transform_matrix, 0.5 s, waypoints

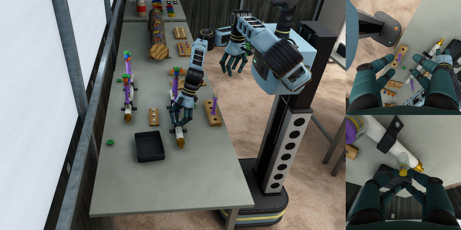R 513 159 108, 31 31 -90, -71 70 0, 14, tips 19 -15 131, 19 15 131, -19 13 130, -19 -12 130. L 280 96 336, 0 0 -100, 87 50 0, 37, tips 19 27 131, 19 -26 131, -19 -26 131, -19 26 131. Base. Camera 637 1142 904, -8 -79 -61, -100 8 2
right matrix: -0.633 -0.710 0.309 0.513 -0.636 0.705 0.315 0.159 -0.441 0.002 -0.897 0.108; gripper: 0.014; thumb: 0.019 -0.015 0.131; index: 0.019 0.015 0.131; middle: -0.019 0.013 0.130; ring: -0.019 -0.012 0.130
left matrix: -0.496 0.869 -0.003 0.280 0.869 0.496 0.000 0.096 0.001 -0.002 -1.000 0.336; gripper: 0.037; thumb: 0.019 0.027 0.131; index: 0.019 -0.026 0.131; middle: -0.019 -0.026 0.131; ring: -0.019 0.026 0.131
base: 0.000 0.000 0.000

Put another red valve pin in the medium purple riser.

right matrix: -0.591 -0.760 0.269 0.503 -0.692 0.649 0.316 0.150 -0.415 0.000 -0.910 0.137; gripper: 0.029; thumb: 0.019 -0.022 0.131; index: 0.019 0.023 0.131; middle: -0.019 0.022 0.131; ring: -0.019 -0.022 0.131
left matrix: -0.498 0.867 0.001 0.280 0.867 0.498 -0.002 0.096 -0.002 0.000 -1.000 0.336; gripper: 0.038; index: 0.019 -0.027 0.131
